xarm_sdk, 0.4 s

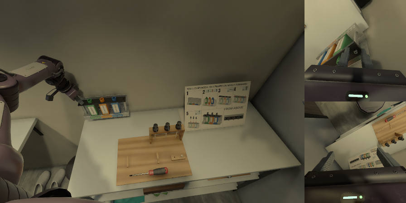R 414 -301 598, 0 0 -100, 0 100 0, 110. L 551 592 210, 19 -8 -98, 37 93 0, 28. Base. Head 16 47. Camera 133 23 810, 65 19 -73, 28 -96 0
right.set_servo_cartesian([413.5, -300.9, 598.1, 180.0, -0.1, 180.0])
right.set_gripper_position(850)
left.set_servo_cartesian([551.1, 591.6, 210.1, -179.8, 12.1, 158.2])
left.set_gripper_position(219)
base.move(0.0, 0.0, 0.0)
head.move(16.0, 47.0)

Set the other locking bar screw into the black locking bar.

right.set_servo_cartesian([413.6, -300.4, 598.2, 180.0, -0.2, 180.0])
left.set_servo_cartesian([550.1, 592.6, 209.4, -179.9, 12.2, 158.2])
base.move(-0.1, 0.0, 0.0)
